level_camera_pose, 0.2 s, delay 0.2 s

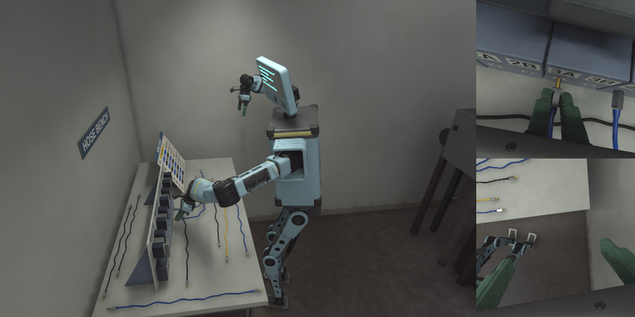R 28 656 1831, -15 99 -4, -24 0 97, 110. L -311 1017 1175, -51 86 -8, -13 1 99, 14. Base. Camera 1085, 0 49 87, 100 -1 0
R507664708485599496476500597110 L422754544449586492487501599014 B500500500

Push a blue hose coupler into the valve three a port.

L417754542446583491486502599000
